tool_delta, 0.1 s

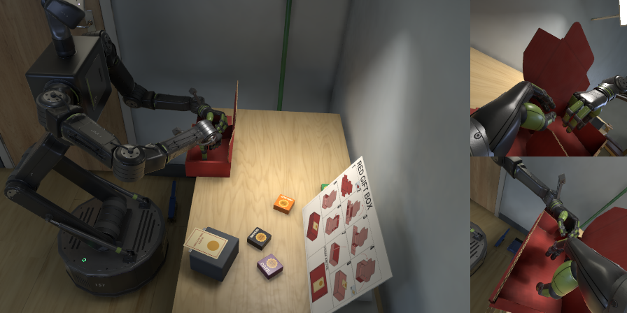R -90 1058 1190, -1 100 1, 12 -1 99, 59, tips 15 10 124, 24 83 125, 6 84 125, -10 40 66, -22 39 59. L -62 1039 1307, -5 14 -99, -95 29 9, 4, tips 17 -40 123, 24 -58 125, 7 -59 125, -10 -41 65, -22 -40 59. Base. Camera 1888, 1 67 74, 100 -2 0

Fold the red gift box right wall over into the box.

R500499529500500500499t500500500i500500500m500500500r500500500l500500500 L493502501500501498504t498504500i500500500m499501500r500500500l500500500
